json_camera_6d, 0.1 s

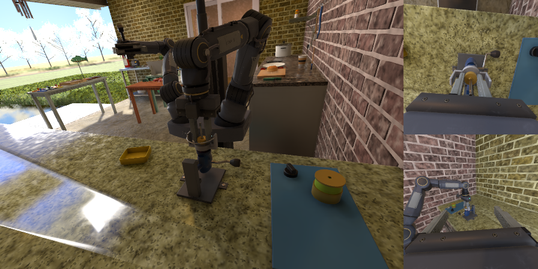R -307 -370 799, 48 42 -77, -88 26 -40, 110. L 1 8 529, 11 89 45, 92 8 -39, 29. Base. Camera 385, -11 -89 -45
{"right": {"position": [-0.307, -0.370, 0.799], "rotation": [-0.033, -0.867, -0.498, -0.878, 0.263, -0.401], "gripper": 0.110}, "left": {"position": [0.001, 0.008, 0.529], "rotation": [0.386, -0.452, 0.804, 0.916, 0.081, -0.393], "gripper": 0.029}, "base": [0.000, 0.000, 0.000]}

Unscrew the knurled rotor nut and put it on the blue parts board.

{"right": {"position": [-0.307, -0.369, 0.799], "rotation": [-0.032, -0.867, -0.498, -0.878, 0.263, -0.401], "gripper": 0.110}, "left": {"position": [0.001, 0.008, 0.529], "rotation": [0.061, -0.454, 0.889, 0.992, -0.073, -0.106], "gripper": 0.000}, "base": [0.000, 0.000, -0.001]}
